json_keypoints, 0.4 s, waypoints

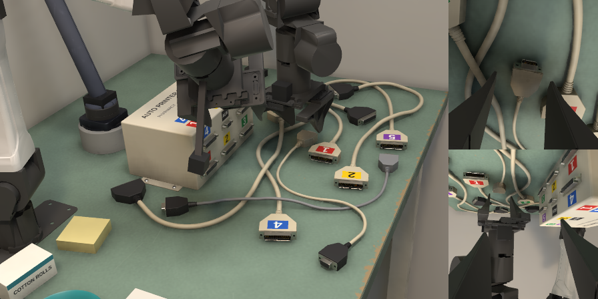R 327 -89 950, -11 75 -65, -95 -28 -16, 75. L 354 141 836, 0 1 -100, 99 -14 0, 54. Camera 688 -764 1336, -43 76 -50, 89 46 -6
{"right": {"points": [340.1, -178.4, 1028.9, 371.9, -75.3, 958.2, 282.1, -102.0, 942.6]}, "left": {"points": [354.3, 140.0, 955.8, 391.0, 136.1, 835.7, 317.7, 146.8, 835.9]}}

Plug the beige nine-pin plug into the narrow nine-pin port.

{"right": {"points": [339.8, -178.9, 1028.7, 371.8, -76.0, 957.6, 281.8, -102.4, 942.4]}, "left": {"points": [353.6, 139.9, 938.6, 390.2, 136.1, 818.6, 316.9, 146.7, 818.7]}}
